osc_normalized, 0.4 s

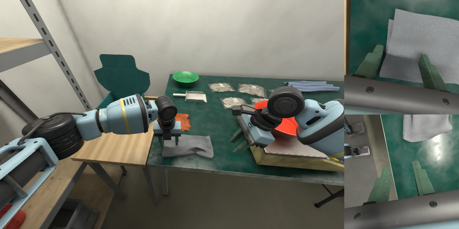R 498 -202 125, -2 29 -96, 100 4 -1, 35. L 559 51 27, 1 -5 -100, 5 -100 5, 60. Base. Head 5 42. Camera 214 7 517, 74 6 -67, 9 -100 0

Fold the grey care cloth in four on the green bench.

[0.000, 0.000, 0.000, 0.000, 0.000, 0.000, 0.36, 0.004, -0.005, -0.072, 0.001, -0.005, 0.004, -0.10, 0.000, 0.000, 0.000, 0.000, 0.000]
